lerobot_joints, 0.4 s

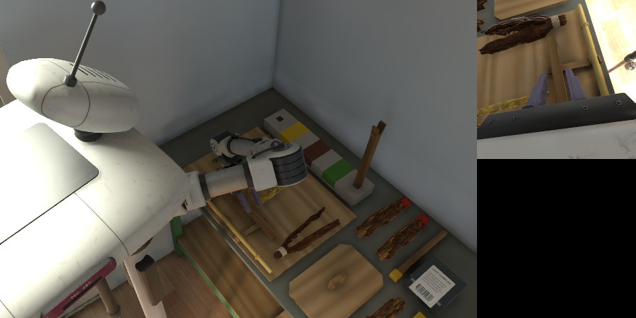R joints 43 105 -122 126 84 -100 0, 574 -87 74, -12 -69 -71, -99 17 0, 33. Torso joints 682. Base. Camera -89 -587 1289, 49 42 -77, 67 -74 2
{"j1.pos": 42.9, "j2.pos": 105.4, "j3.pos": -121.7, "j4.pos": 126.1, "j5.pos": 84.5, "j6.pos": -100.2, "j7.pos": 0.4, "grip.pos": 30, "t1.pos": 682.1, "forward.pos": 0.0, "left.pos": 0.0, "turn_left.pos": 0.0}

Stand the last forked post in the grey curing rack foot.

{"j1.pos": 43.7, "j2.pos": 103.3, "j3.pos": -124.7, "j4.pos": 125.4, "j5.pos": 80.9, "j6.pos": -98.7, "j7.pos": 0.5, "grip.pos": 30, "t1.pos": 682.0, "forward.pos": -0.2, "left.pos": -0.1, "turn_left.pos": 0.0}
